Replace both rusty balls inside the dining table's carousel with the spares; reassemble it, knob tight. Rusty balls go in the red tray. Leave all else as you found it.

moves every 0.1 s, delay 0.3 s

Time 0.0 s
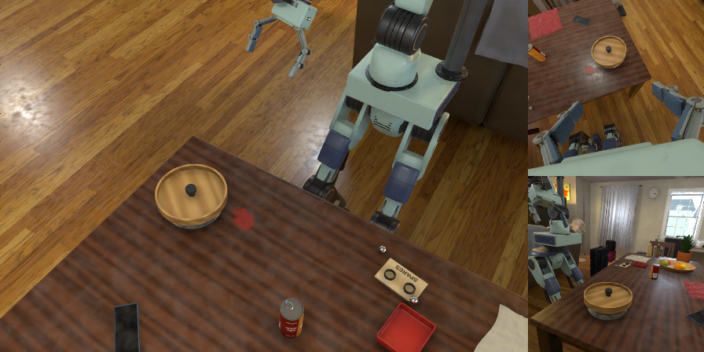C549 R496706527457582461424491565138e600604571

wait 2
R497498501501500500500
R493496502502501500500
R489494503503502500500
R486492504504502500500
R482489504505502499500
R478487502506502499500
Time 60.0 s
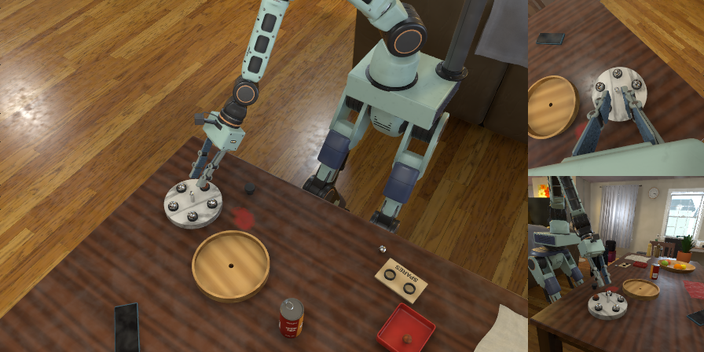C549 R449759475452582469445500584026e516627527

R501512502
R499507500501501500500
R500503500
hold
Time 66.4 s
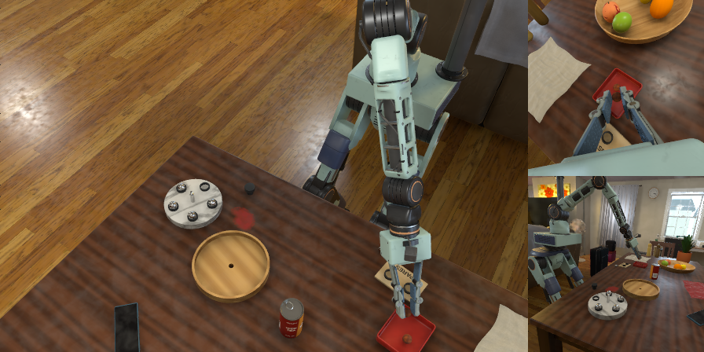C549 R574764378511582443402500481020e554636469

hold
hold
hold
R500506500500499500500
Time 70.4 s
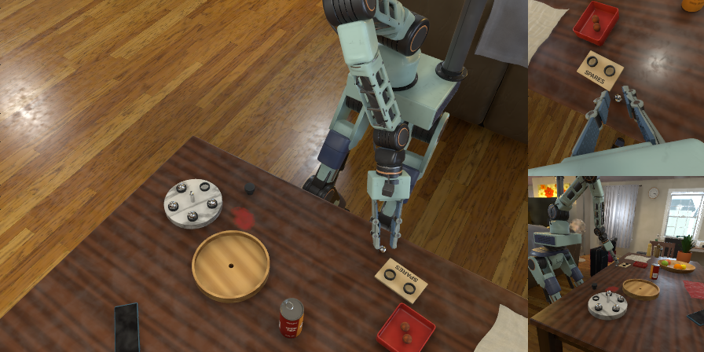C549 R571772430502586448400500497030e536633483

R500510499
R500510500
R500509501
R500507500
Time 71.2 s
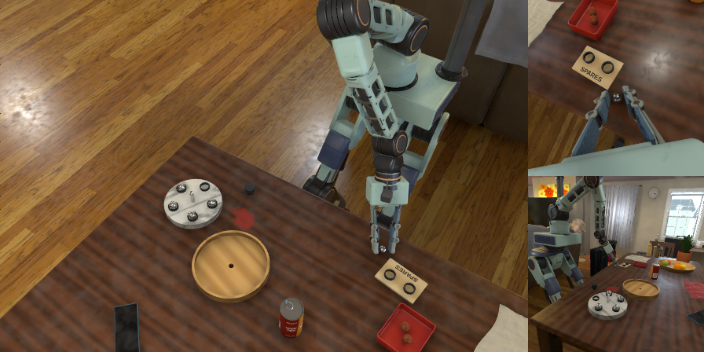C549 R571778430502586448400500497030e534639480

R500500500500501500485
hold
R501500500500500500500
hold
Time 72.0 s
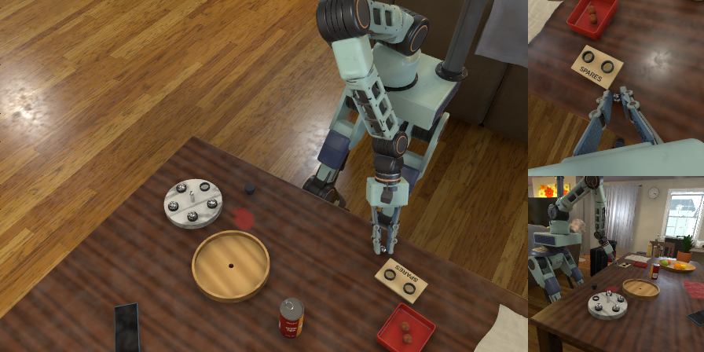C549 R571779430501586448400500498020e533640479

hold
hold
hold
R500493500
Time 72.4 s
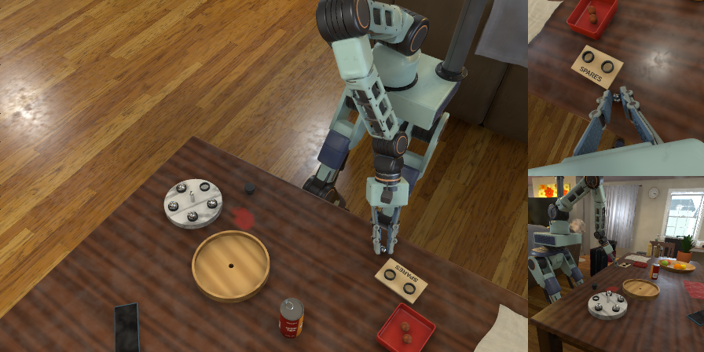C549 R571779430501586448400500498020e533640479

R499486500500501500500e510483506
R498476501500503500500
R494467502500504500500
R480465508500507500500
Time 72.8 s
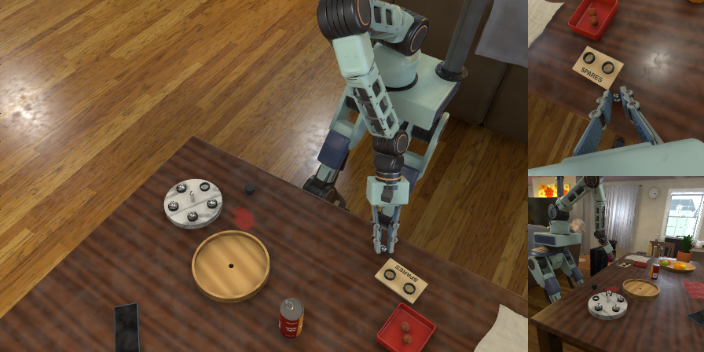C549 R571777430501586448400500498020e534639480

R466468514499510500500
R456478518499511501500
R450489520500512501500
R448496521500512500500
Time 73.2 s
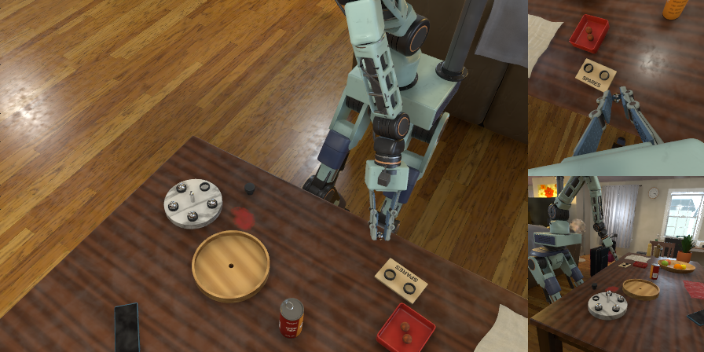C549 R565763432497585448400500507020e540624489

R448499521500512500500
R448500521499512501500
R447500521499511501500e487499523
R448500522500511501500e490499522
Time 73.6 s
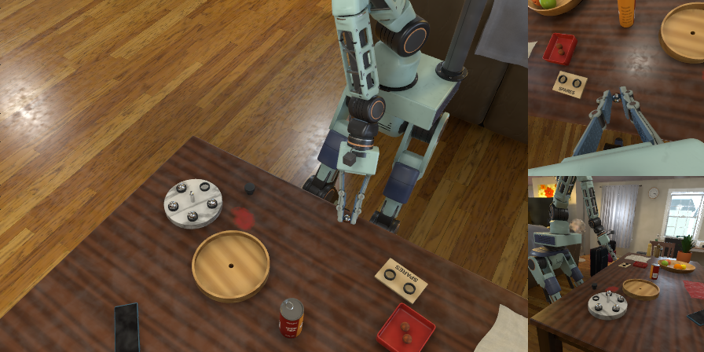C549 R543758442487585449403500524020e536617505

R448500522500512501500e490500523
R448500521500512501500
R447500522500512501500
R448499522500512501500
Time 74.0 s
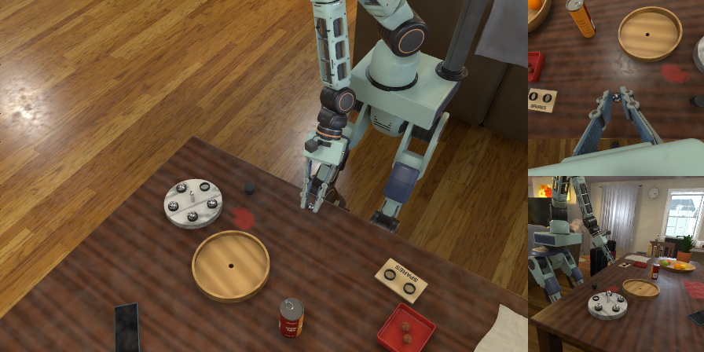C549 R521758451478585451409500541020e530617516

R449499522500511501500
R448500521499511501500
R448500521499512500500
R449500522500512500500
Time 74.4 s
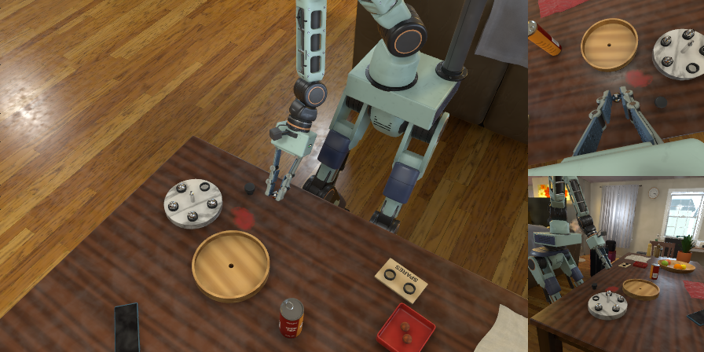C549 R498758461469584456418499557020e526618526

R449500522500512501500
R448501522500512501500
R450504521499512501500e491510499
R456508518499512501500e489512496
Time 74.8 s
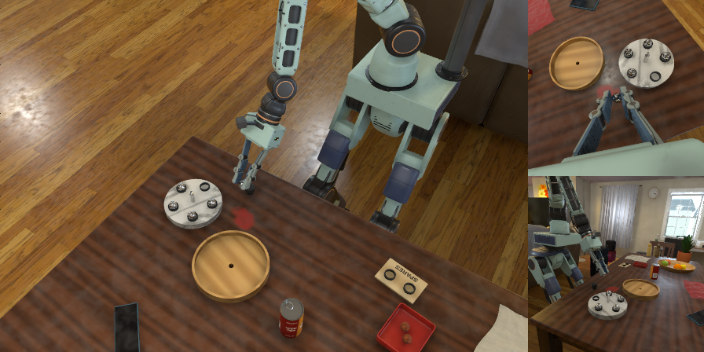C549 R475758471462584461429500570020e522621533

R465512514500511501500
R478514509500508501500
R489515504500505501500
R496511501500504501500
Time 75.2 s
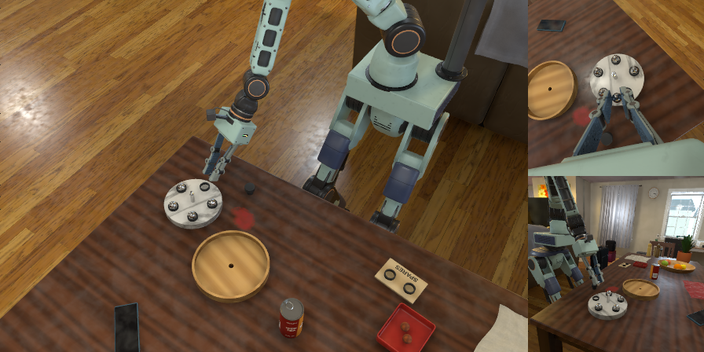C549 R453762480454583468444500583020e516627533

R500508500
hold
hold
hold
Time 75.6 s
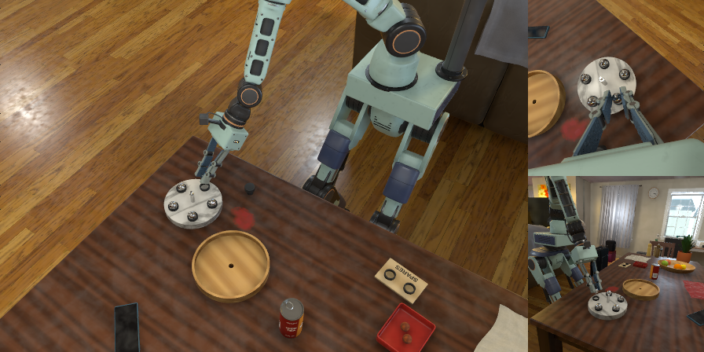C549 R450767481452583471449500586020e513631531

R500504500
R500508500
R500510500
R500509500
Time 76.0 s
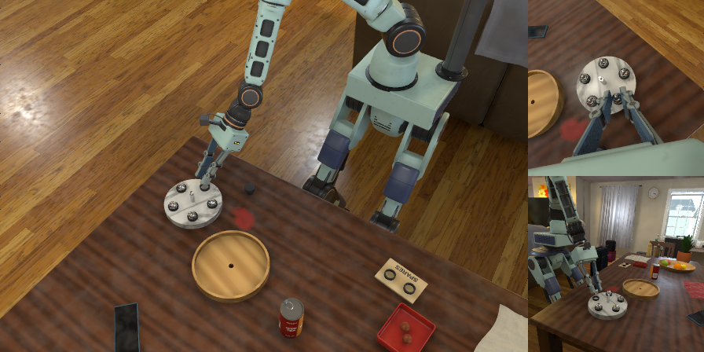C549 R450767482452583471449500586020e513631531

R500507500
R500506500
R500504500
R500503500500500500510
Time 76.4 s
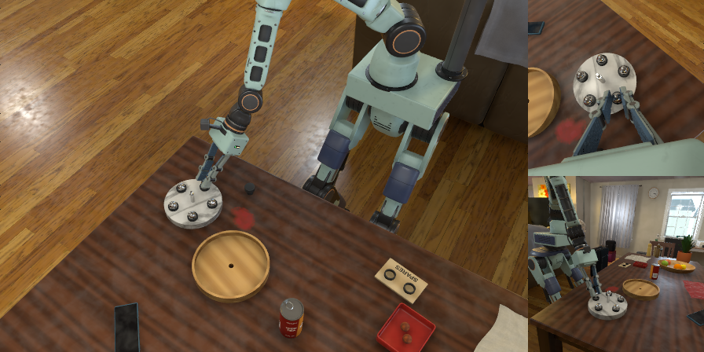C549 R450772482452583471449500586020e510635531

R500501500500500500507
hold
hold
hold
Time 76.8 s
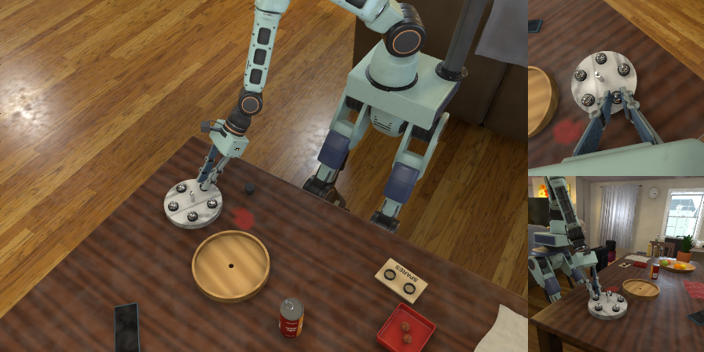C549 R450773482452583471449500586023e509636531

hold
R500494500
R500487499500499500500
R503477495500497500500
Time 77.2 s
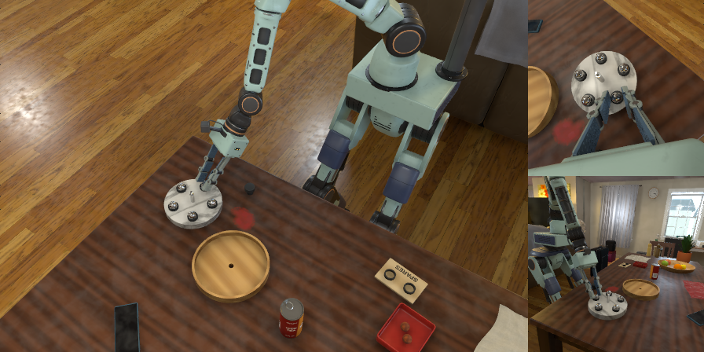C549 R450773482452583471449500586027e509636531

R508471489500495499506
R516474476500492499500
R524481463500489500500
R529489456501488500500
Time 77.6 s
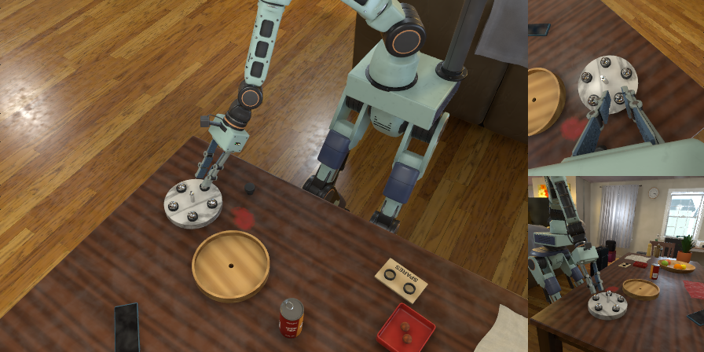C549 R451766480453583470446500584027e512632531

R530494454501488500500
R531498453500488500500
R530500454500488500500
R531500454500488499500
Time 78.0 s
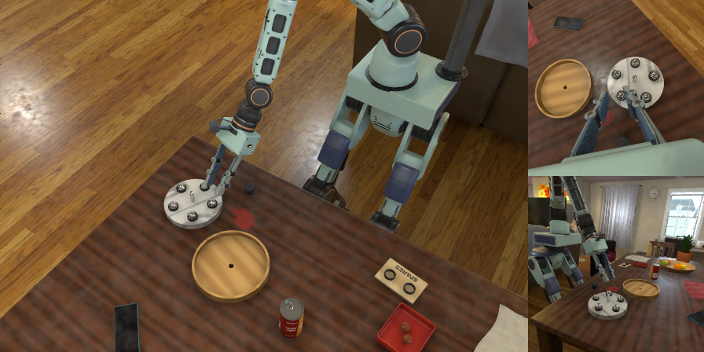C549 R461758464459583463433500574033e519625526

R531500453500488499500
R531500453500488500500
R531502454500488500500
R531504455500488500500
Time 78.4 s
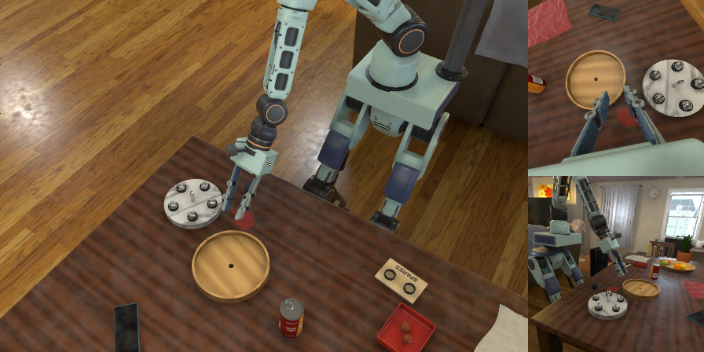C549 R475758443467584457421500561033e522625515

R529508457500487500500
R525514463500487499500
R518520472499489499500
R510520485499492500500
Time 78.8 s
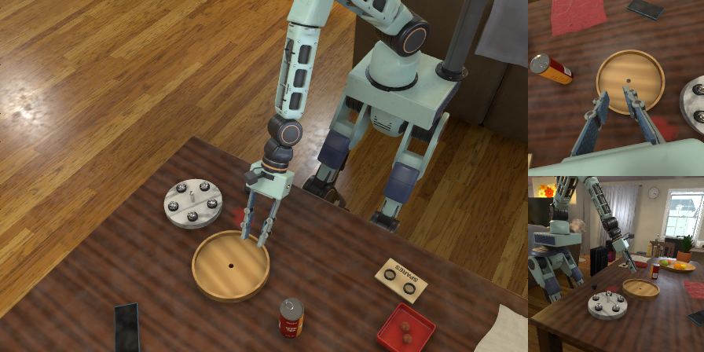C549 R488759423475584452411499545033e525627503

R503518495500495500500
R501512499500496500500
R500508500
hold
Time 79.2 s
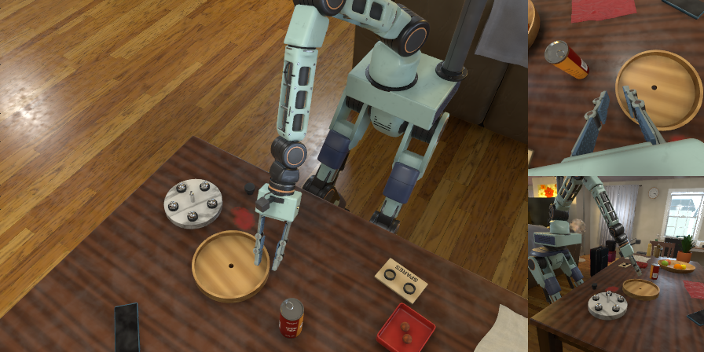C549 R495768412483584449405500532033e522635496

R500501500
hold
hold
R500505500
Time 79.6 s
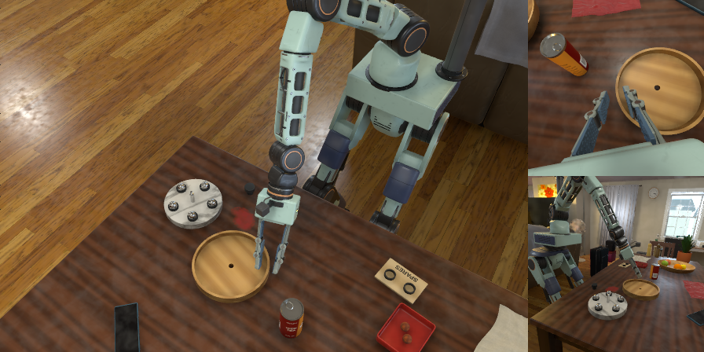C549 R495771412484584448404500529033e519639496

R500509500500500500492
R500512499e496509497
R500512499e496510496
R501511500e496509497
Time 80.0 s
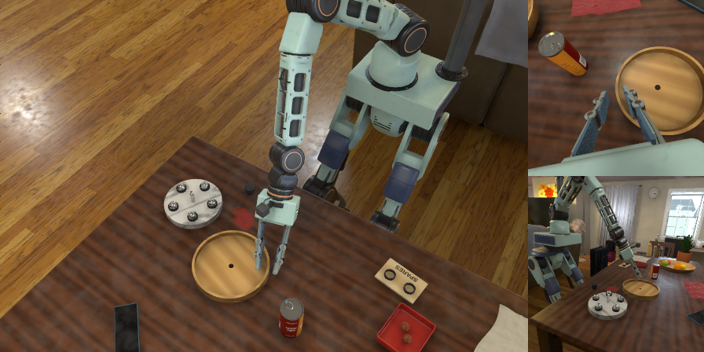C549 R495772412484584448404500529033e519640496

R500509500e496507498
R500506500e497505499
R500504500e499503499
Re500501500
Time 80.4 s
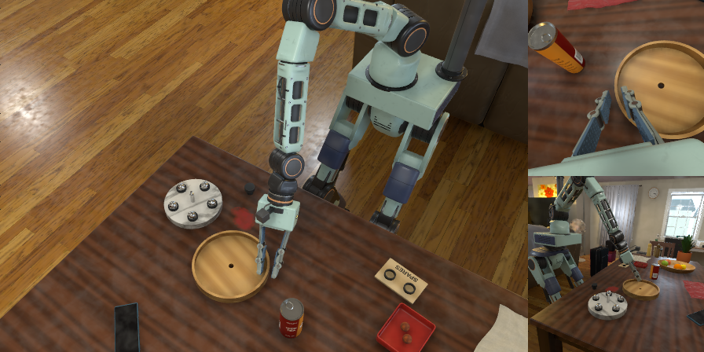C549 R495777412484584448404500529025e517644495

hold
hold
R500501500500500500475
hold
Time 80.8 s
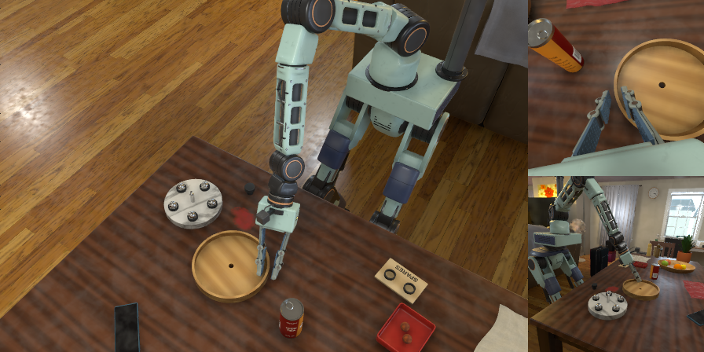C549 R495778412484584448404500529025e516645494

hold
hold
hold
R500500500
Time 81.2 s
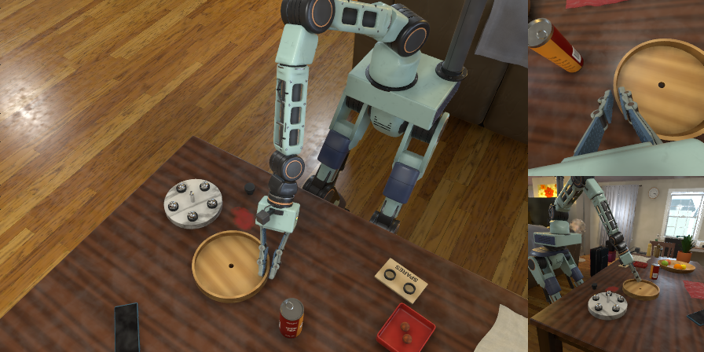C549 R495778412484584448404500529009e516645494

hold
hold
R500496500
R500491500
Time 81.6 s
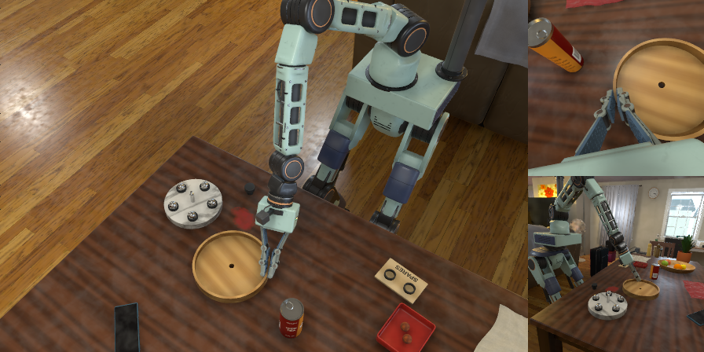C549 R495778412484584448404500529006e516645494

R499483500
R499476500
R499466502
R496460506500501501500
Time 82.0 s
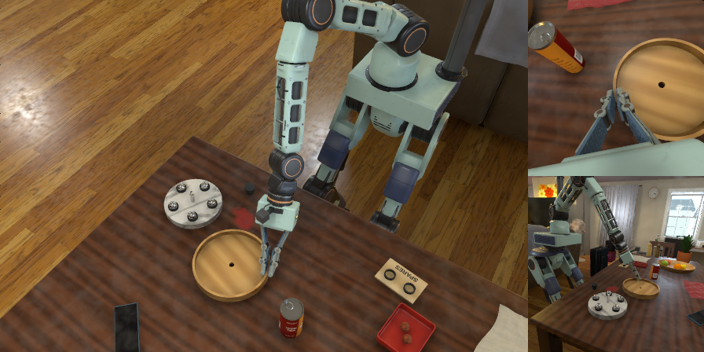C549 R495776412485584448404501529006e517644495

R488463517500503501500
R478471528500506500500
R472484536500508500500
R469495540500508500500
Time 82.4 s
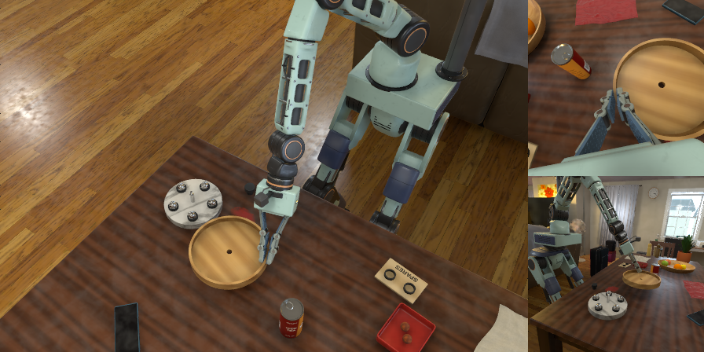C549 R493761414483584448405500530006e522633498

R468500541500509501500
R468500542500509501500
R469500541500509501500
R469500541501509501500
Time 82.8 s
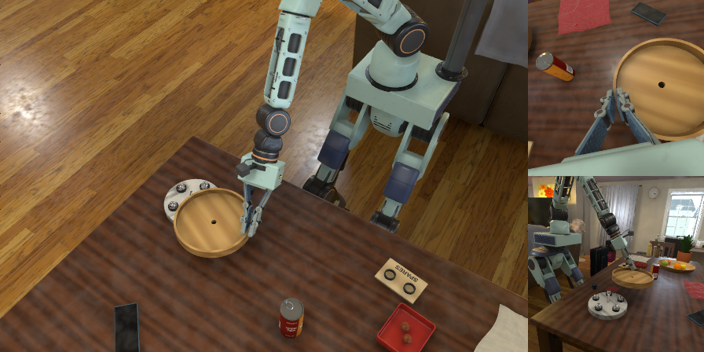C549 R481755430478584450409501542006e522627510

R474502535501508501500
R479504527501506501500
R485507519501504501500
R491508512500502501500
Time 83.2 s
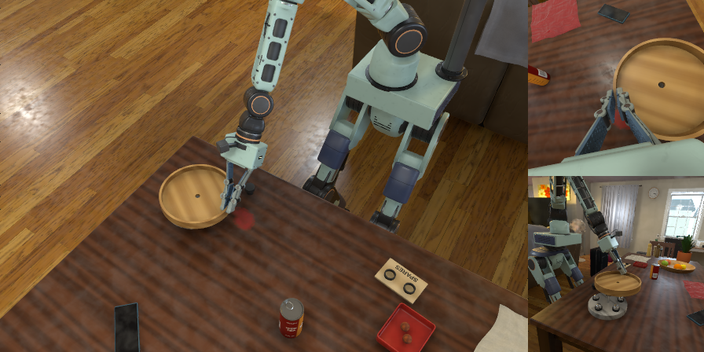C549 R468756448471584454415500553006e518626522

R496507506
R499505502500501500500
hold
R500501500501500501500
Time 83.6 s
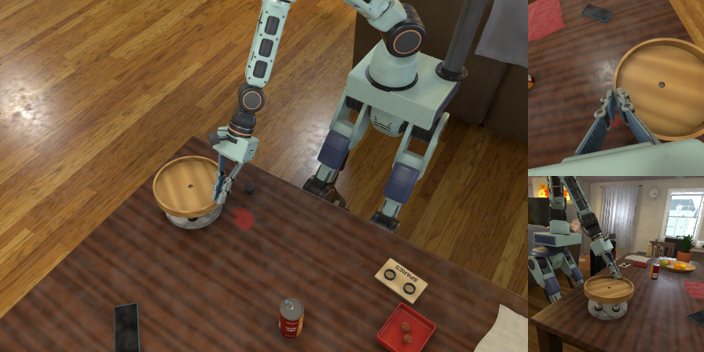C549 R462759456469584455418500558006e515628528

hold
hold
R501504500
R501508500500500500500
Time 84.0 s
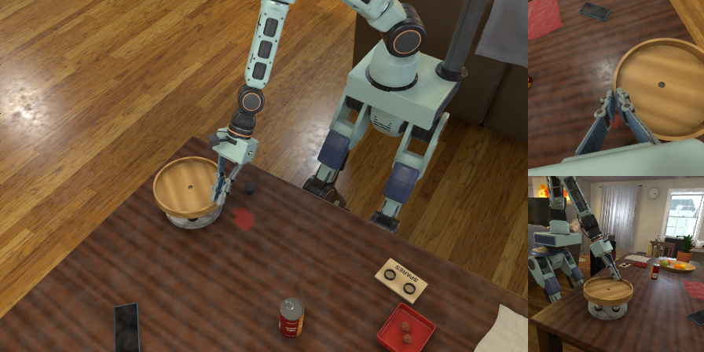C549 R462760456468584456419500558006e514630528

R500510499
R499509500
R500509500
R500508500
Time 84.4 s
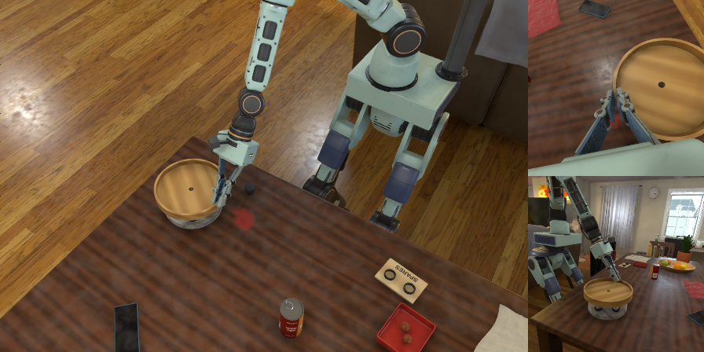C549 R462762456469584456419500558006e513631528

R500507500
R500505500
R500502501
hold
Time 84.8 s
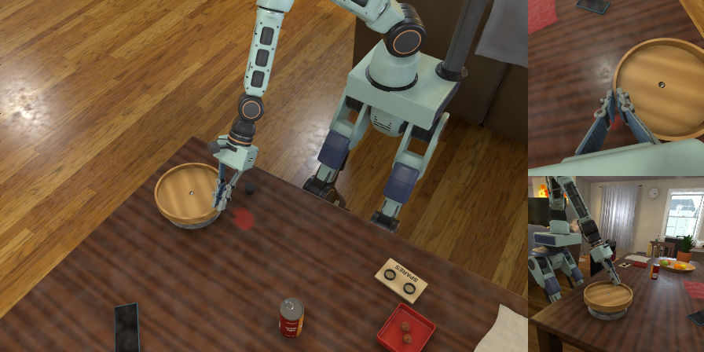C549 R462767456469584455419501558006e511634528

hold
hold
R500500500500500500522
hold
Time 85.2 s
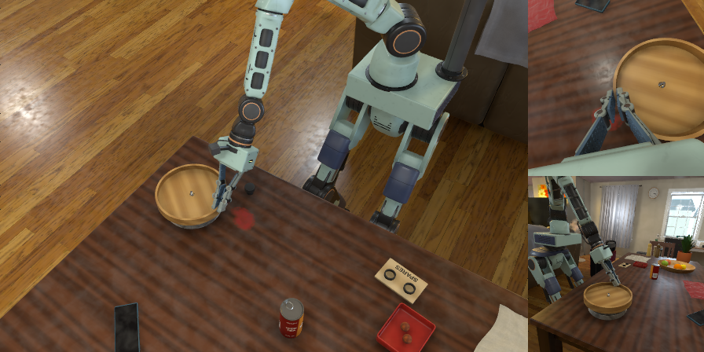C549 R462768456469584456419500558006e510636528

hold
R500501500
hold
hold
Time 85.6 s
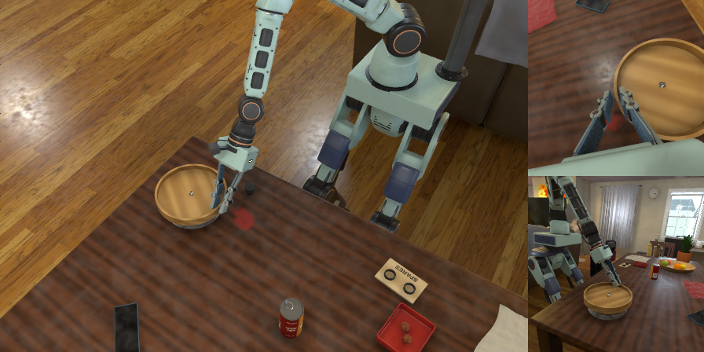C549 R462767456469584455419501558024e510636528

R500495500501499500500
R500489501502497500500
R502482502503493499500
R504479505505491499521
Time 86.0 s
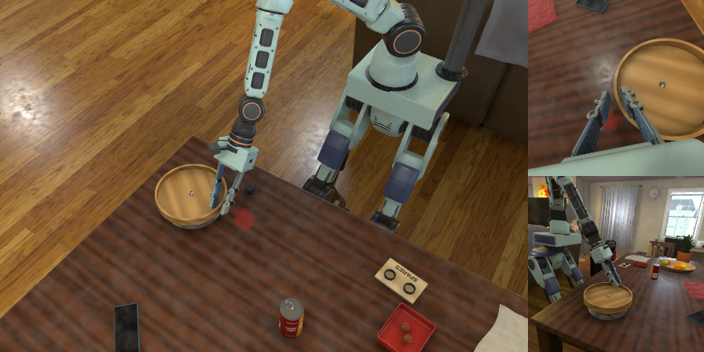C549 R462767456469584456419500558028e510635528

R508482509507488500500
R512488513509485500500
R514495518509484499500
R515499519509484499500
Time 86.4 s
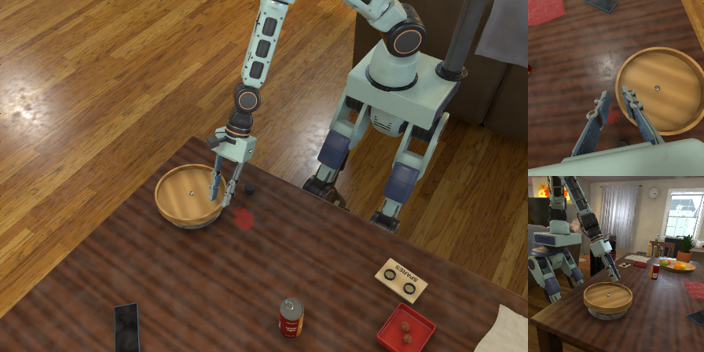C549 R464759457474587457413498548031e515629526

R515500520509484500500
R515500519509484500500
R515501520509484499500
R515501520510485499500
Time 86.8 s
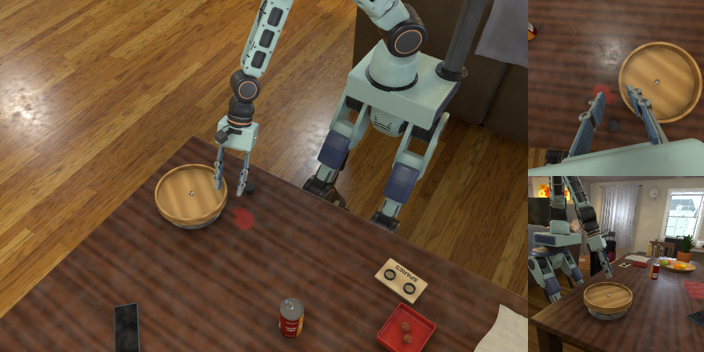C549 R470757465484592464403493525049e520623526

R515501519510485500500
R515501517509484500500e505496498
R512506515509484499500
R509511512509484499500
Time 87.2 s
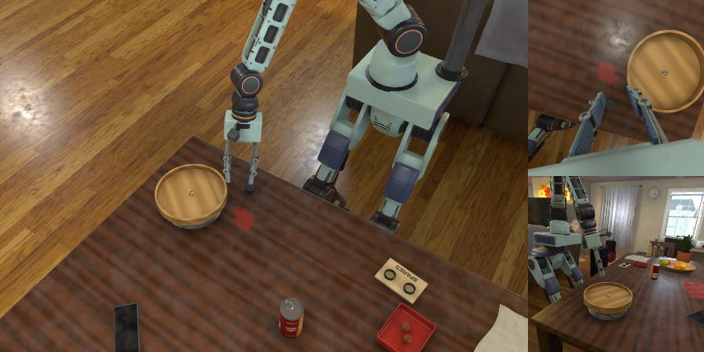C549 R477757473492596474400492500049e524620525

R506516507509484499500
R503519504509485500500
R500519502508487500500
R500516501507489500500
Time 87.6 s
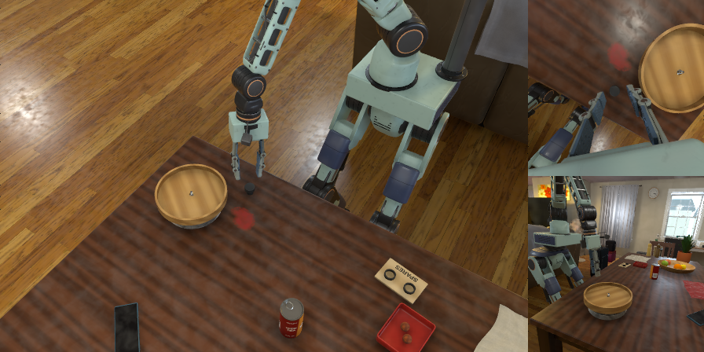C549 R482762479499599488404495472049e524621520

R500512500505492500500
R500508500503495500500
R500505500502496500500
R500503500
